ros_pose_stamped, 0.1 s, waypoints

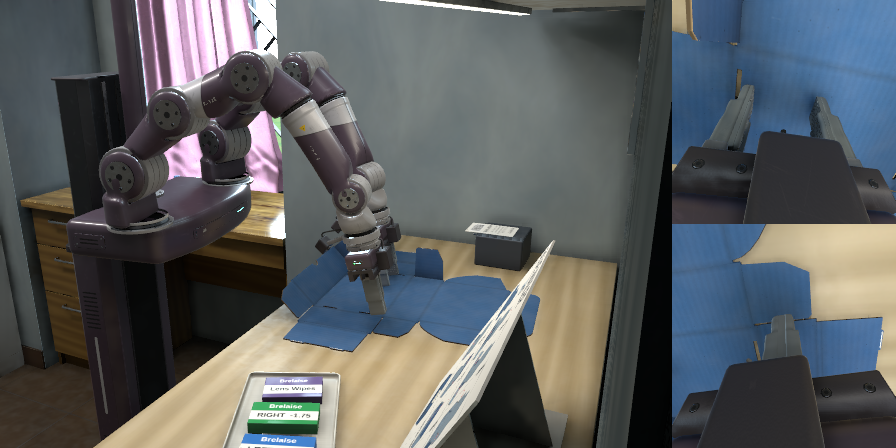R 542 -155 40, 22 0 -98, -3 -100 -1, 0. L 511 62 18, 22 -2 -98, -7 -100 0, 60. Base. Camera 797 -1186 535, -29 91 -30, 95 30 -2
right_pose: {position: {x: 0.5424, y: -0.1552, z: 0.0402}, orientation: {x: -0.994, y: 0.015, z: -0.109, w: 0.003}}
right_gripper: {position: 0.0000}
left_pose: {position: {x: 0.5114, y: 0.0619, z: 0.0175}, orientation: {x: 0.993, y: -0.036, z: 0.110, w: 0.004}}
left_gripper: {position: 0.0600}
base: {forward: 0.0000, left: 0.0000, turn_left: 0.000}

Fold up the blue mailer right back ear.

right_pose: {position: {x: 0.5670, y: -0.2065, z: 0.0311}, orientation: {x: -0.996, y: 0.038, z: -0.086, w: -0.002}}
left_pose: {position: {x: 0.5098, y: 0.0624, z: 0.0119}, orientation: {x: 0.994, y: -0.036, z: 0.108, w: 0.003}}
base: {forward: 0.0006, left: 0.0001, turn_left: 0.001}
